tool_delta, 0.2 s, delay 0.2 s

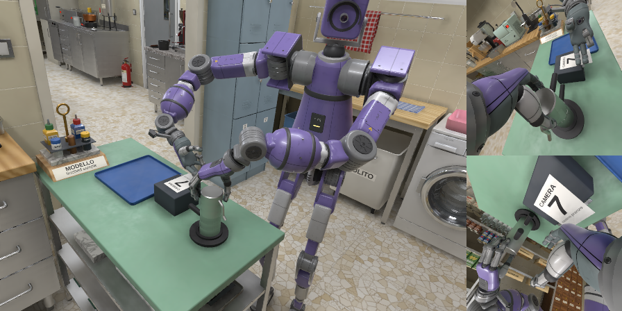R -65 491 901, 72 -21 -66, 20 98 -10, 80, tips 15 -1 125, 23 94 125, 6 94 125, -10 40 66. L -20 515 750, 1 100 2, 97 -1 -22, 69, tips 15 -6 124, 21 -89 125, 4 -89 125, -12 -84 122. Base. Camera 1486, 4 45 89, 100 -8 0

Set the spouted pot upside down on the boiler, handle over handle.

R500500500500500500501t500500500i500500500m500500500r500500500 L504504463500500500516t500509500i500493500m500493500r500488500 B500500500
